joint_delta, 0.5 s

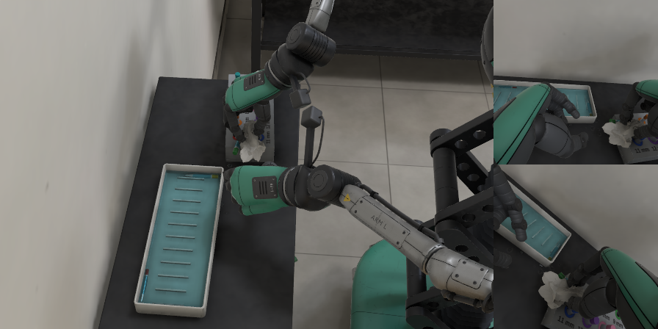R joints 101 14 -117 98 -128 60 -86, 499 48 67, 0 1 -100, 99 11 0, 7, tips 11 30 125, 24 52 126, 9 51 128, -10 43 56, -22 41 51. L joints 59 74 -82 122 25 -27 112, 481 159 88, 19 -68 -71, -96 -27 1, 13, tips 15 -27 125, 15 -67 125, 6 -43 74, -10 -40 66, -21 -39 60. Torso joints 305. Base. Camera 385 897 960, 9 -65 -75, -99 -13 0

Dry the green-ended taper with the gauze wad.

R516509510519518513496493t506520495i498492497m497489494r500500500l500500500 L500500500500500500500499t500500500i500500500r500500500l500500500 B500500500
